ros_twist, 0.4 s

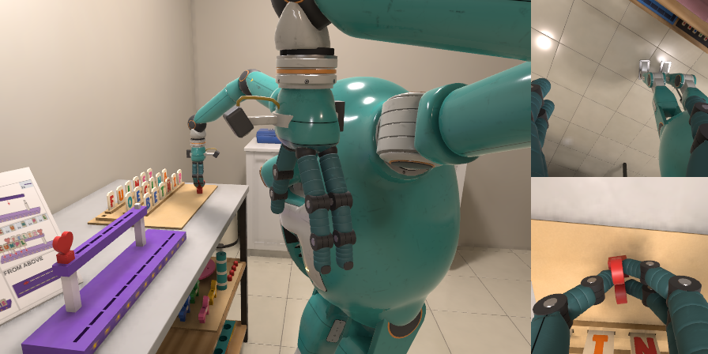R 221 -749 55, 0 0 -100, 31 95 0, 5, tips 0 -12 145, 12 9 147, -12 12 147. L 272 354 325, 0 0 -100, 0 -100 0, 126, tips 0 75 145, 12 -74 147, -12 -74 147. Base. Camera 431 703 488, -31 -91 -27, -95 32 0

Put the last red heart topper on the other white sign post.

right_twist: {linear: {x: 0.017, y: 0.033, z: 0.058}, angular: {x: 0.00, y: 0.00, z: 0.13}}
right_gripper: {position: 0.000}
right_thumb: {thumb_x: 0.000, thumb_y: 0.003, thumb_z: 0.000}
right_index: {index_x: 0.000, index_y: -0.004, index_z: 0.000}
right_middle: {middle_x: 0.000, middle_y: -0.004, middle_z: -0.002}
left_twist: {linear: {x: 0.000, y: 0.000, z: 0.000}, angular: {x: 0.00, y: 0.00, z: 0.00}}
left_gripper: {position: 0.126}
left_thumb: {thumb_x: 0.000, thumb_y: 0.000, thumb_z: 0.000}
left_index: {index_x: 0.000, index_y: 0.000, index_z: 0.000}
left_middle: {middle_x: 0.000, middle_y: 0.000, middle_z: 0.000}
cmd_vel: {linear: {x: 0.000, y: 0.000}, angular: {z: 0.000}}
